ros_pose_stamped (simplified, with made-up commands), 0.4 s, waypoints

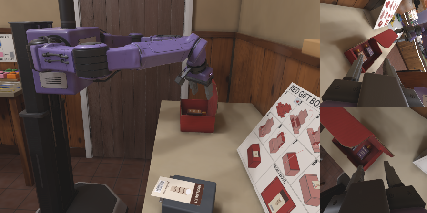R 616 -122 968, 21 46 -86, 82 -56 -9, 54. L 605 201 1006, 22 -85 -47, -61 -50 62, 54. Base. Camera 548 -1060 1245, -9 94 -34, 99 10 2
right_pose: {position: {x: 0.6164, y: -0.1222, z: 0.9678}, orientation: {x: -0.858, y: -0.441, z: -0.207, w: 0.160}}
right_gripper: {position: 0.0543}
left_pose: {position: {x: 0.6052, y: 0.2013, z: 1.0057}, orientation: {x: 0.827, y: -0.230, z: 0.254, w: 0.445}}
left_gripper: {position: 0.0538}
base: {forward: 0.0000, left: 0.0000, turn_left: 0.000}

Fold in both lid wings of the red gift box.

right_pose: {position: {x: 0.6579, y: -0.1441, z: 0.9756}, orientation: {x: -0.707, y: -0.602, z: -0.298, w: 0.222}}
left_pose: {position: {x: 0.6250, y: 0.2259, z: 0.9952}, orientation: {x: 0.766, y: -0.513, z: 0.306, w: 0.238}}
